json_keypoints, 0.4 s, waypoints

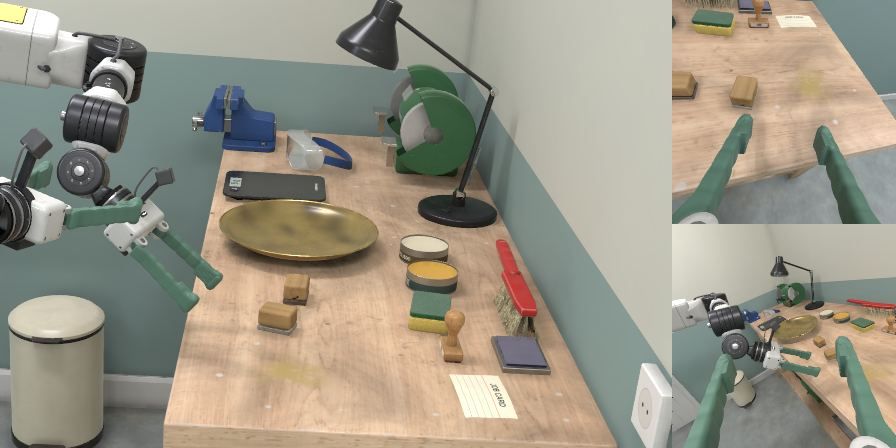R 519 -265 300, 41 91 -13, 89 -42 -16, 124. L 651 -51 80, 75 -25 -61, -32 -95 0, 78. Camera 757 -1615 771, 6 94 -34, 100 -3 8
{"right": {"points": [470.3, -374.1, 315.0, 454.6, -235.1, 311.1, 583.2, -295.8, 288.4]}, "left": {"points": [560.7, -20.6, 153.7, 634.8, -97.2, 79.9, 666.2, -4.0, 80.2]}}

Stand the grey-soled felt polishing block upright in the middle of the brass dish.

{"right": {"points": [470.3, -373.9, 315.1, 454.6, -234.9, 311.1, 583.2, -295.7, 288.4]}, "left": {"points": [630.7, 22.1, 142.0, 705.2, -55.0, 68.8, 736.5, 38.7, 68.7]}}
